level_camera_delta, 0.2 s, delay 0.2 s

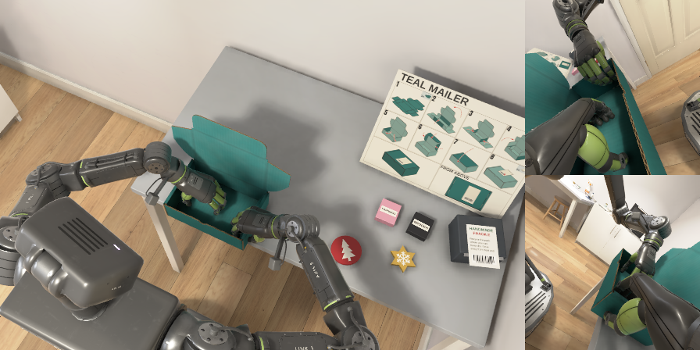R -25 1301 521, -19 98 8, -88 -20 42, 17, tips 15 35 123, 21 67 125, 4 68 125, -12 67 122, -28 66 109. L -148 1319 617, 1 100 0, -96 1 27, 66, tips 15 -7 124, 20 -87 125, 4 -89 125, -13 -88 121, -28 -89 109. Base. Camera 2136, 1 88 48, 100 -1 0

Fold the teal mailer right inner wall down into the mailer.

R502498501501501501483t504526489i499481494m500488496r500493498l500499500 L498511499500500502498t498498501i500500500m499500502l500500500 B500500500
